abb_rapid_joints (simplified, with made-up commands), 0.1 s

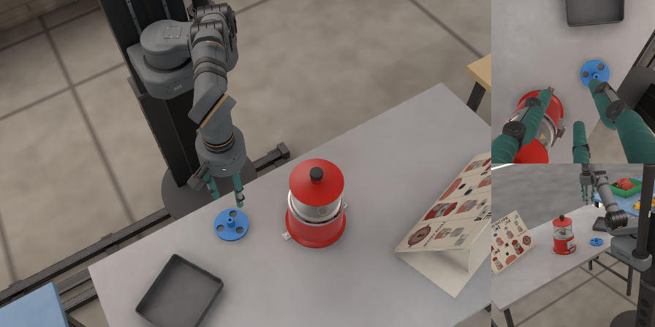R joints -57 80 50 36 -38 113 141, 587 -62 324, 2 -3 -100, -36 -93 2, 56. Torso joints 813. Base. Camera 1151 -204 1305, -52 18 -83, 47 87 -11
MoveAbsJ [-56.8,79.7,50.1,35.9,-38.3,112.9,141.3], v10, fine, tool0;
g_MoveTo 55.8;
Set_torso [812.9];
Set_base [0.0,0.0,0.0];

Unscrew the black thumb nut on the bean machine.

MoveAbsJ [-57.1,79.8,50.1,35.9,-38.4,112.9,141.6], v20, fine, tool0;
Set_base [0.0,2.7,0.0];
